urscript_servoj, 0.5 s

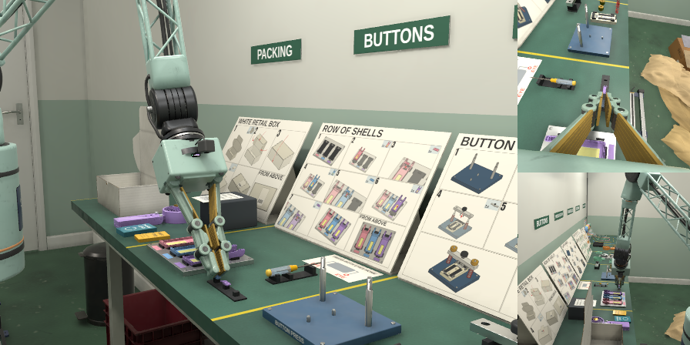R joints 56 50 121 44 -28 -11, 392 -729 839, 0 -58 -82, -100 0 0, 6. Torso joints 160. Camera -4 -1573 1142, 49 86 -15, 87 -50 0
servoj([0.9737, 0.8701, 2.1110, 0.7634, -0.4904, -0.1974])
rq_move(246)
set_torso([0.160])

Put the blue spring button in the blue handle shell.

servoj([0.9712, 0.8435, 2.1169, 0.7942, -0.4761, -0.2294])
rq_move(255)
